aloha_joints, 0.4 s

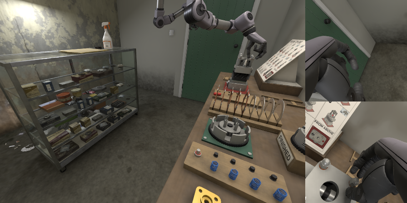R joints -10 10 94 -22 -64 61, 397 -410 1031, -1 0 -100, 63 -78 0, 26, tips 14 27 124, 22 68 126, 5 68 125, -11 40 61, -27 38 55. L joints -5 14 126 10 -83 9, 431 316 1197, 0 0 -100, -100 0 0, 13, tips 15 -27 109, 23 -66 110, 5 -43 74, -11 -40 66, -27 -37 59. Torso joints 772. Base. Camera -475 -995 1143, 30 84 -46, 94 -33 1
[-0.094, 0.246, 2.200, 0.183, -1.450, 0.149, 0.14, 0.015, -0.027, 0.109, 0.023, -0.066, 0.110, 0.005, -0.043, 0.074, -0.011, -0.040, 0.066, -0.027, -0.037, 0.059, -0.168, 0.174, 1.637, -0.386, -1.109, 1.059, 0.27, 0.014, 0.027, 0.124, 0.022, 0.068, 0.126, 0.005, 0.068, 0.125, -0.011, 0.040, 0.061, -0.027, 0.038, 0.055, 0.772, 0.000, 0.000, 0.000]

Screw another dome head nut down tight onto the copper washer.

[-0.095, 0.246, 2.201, 0.182, -1.450, 0.149, 0.14, 0.015, -0.027, 0.108, 0.023, -0.066, 0.110, 0.005, -0.043, 0.074, -0.012, -0.040, 0.065, -0.027, -0.038, 0.059, -0.281, 0.441, 1.745, 0.343, -0.813, 0.139, 0.26, 0.014, 0.026, 0.124, 0.022, 0.066, 0.126, 0.005, 0.067, 0.125, -0.011, 0.040, 0.065, -0.027, 0.037, 0.059, 0.772, 0.000, 0.000, 0.000]
